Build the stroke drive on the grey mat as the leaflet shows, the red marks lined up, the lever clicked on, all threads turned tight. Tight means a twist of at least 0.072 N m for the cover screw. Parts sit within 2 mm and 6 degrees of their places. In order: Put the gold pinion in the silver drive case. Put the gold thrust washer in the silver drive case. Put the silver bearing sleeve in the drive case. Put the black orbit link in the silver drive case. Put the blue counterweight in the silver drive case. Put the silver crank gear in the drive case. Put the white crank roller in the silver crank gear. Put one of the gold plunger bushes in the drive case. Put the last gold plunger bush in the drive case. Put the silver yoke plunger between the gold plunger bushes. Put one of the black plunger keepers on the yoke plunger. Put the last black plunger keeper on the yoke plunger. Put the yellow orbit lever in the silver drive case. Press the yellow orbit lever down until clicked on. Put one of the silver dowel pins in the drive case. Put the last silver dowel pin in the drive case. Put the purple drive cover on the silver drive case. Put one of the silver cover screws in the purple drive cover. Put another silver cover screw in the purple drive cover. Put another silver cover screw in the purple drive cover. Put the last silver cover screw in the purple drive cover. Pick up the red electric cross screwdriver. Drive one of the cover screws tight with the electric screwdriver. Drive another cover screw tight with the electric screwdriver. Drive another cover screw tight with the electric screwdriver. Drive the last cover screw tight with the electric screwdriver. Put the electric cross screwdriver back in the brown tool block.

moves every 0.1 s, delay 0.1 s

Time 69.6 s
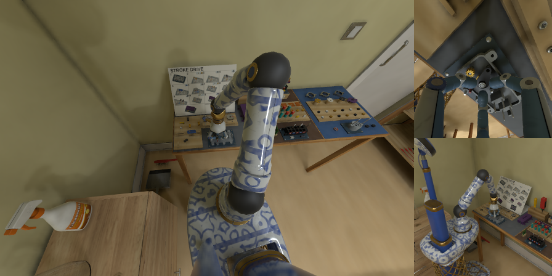C557 R511675368504600494589499546020t500479634i518510633m489506630e533547330 E486557

R500501500
hold
hold
hold
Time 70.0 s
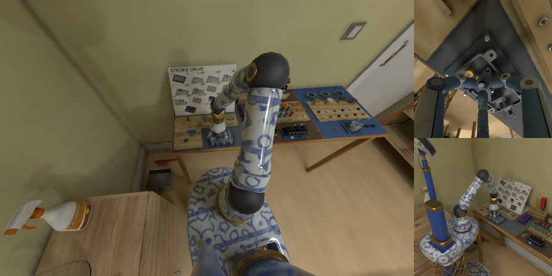C557 R512676368505600493590499544020t500479634i518510633m489506630e533547331 E486557

hold
R500499499500501500500
R499499499500503500500
R499500500
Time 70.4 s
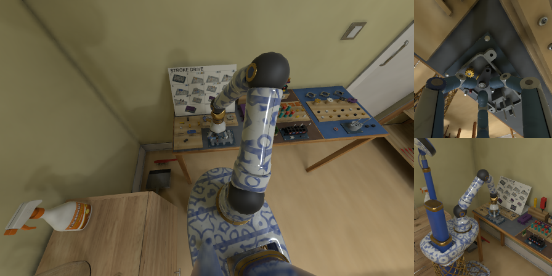C557 R511675368505600493590499543020t500479634i518510633m489506630e533547331 E486557

R500502500
R500502500
R500502500
R500503500
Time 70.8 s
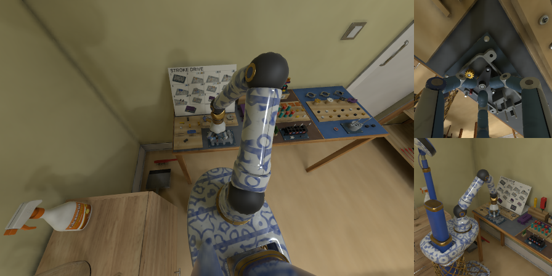C557 R511676368505600493591499542020t500479634i518510633m489506630e532547331 E486557

R500503500
hold
hold
hold
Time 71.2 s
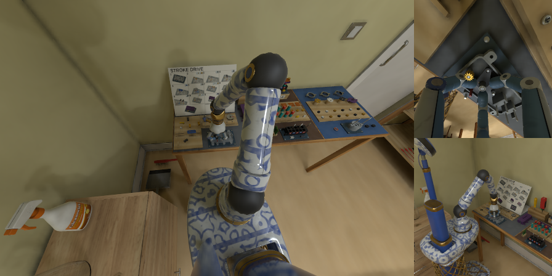C557 R511677368505600493591499542020t500479634i518510633m489506630e532548332 E486557

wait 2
Rt500502498i498497499
Rt500501500i499500500
Rt500499500i501501500m499501500
Rt500498500i502501500m498501500
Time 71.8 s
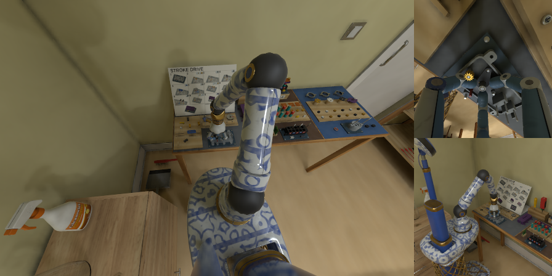C557 R511677368505600493591499542021t500479633i518511633m489506630e532548332 E486557

Rt500497500i503501500m497502500
Rt500497500m494503502
Rt500499499i501500499m494504502
hold
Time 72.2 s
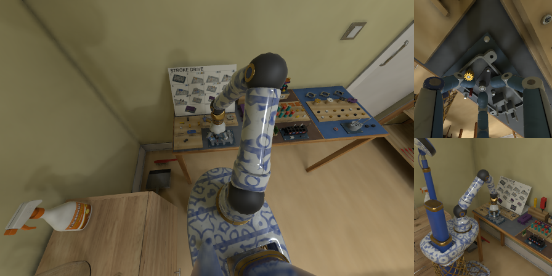C557 R511677368505600493591499542027t500476634i520512633m485509631e532548332 E486557

hold
Rm498501501
R501499500
R502498499e505499499
R500491499t500495500i504503500m495503500
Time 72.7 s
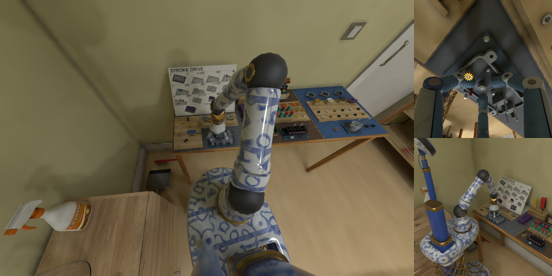C557 R511677368505600493591499542030t500477632i520511632m481511632e532548331 E486557

R496482501500499500500t500491500i507505500m492505500
R486480504498491501500t500492500
R470486510495478502500
R460494514492467504500i502501500
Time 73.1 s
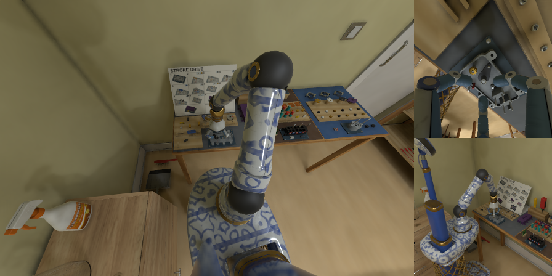C557 R509671369505600492588499547044t500469633i525515632m475515632e533546329 E486557

R459499514491462505500e499527526
R461501513490460507500
R461501513490459508500
R460502513491460509500
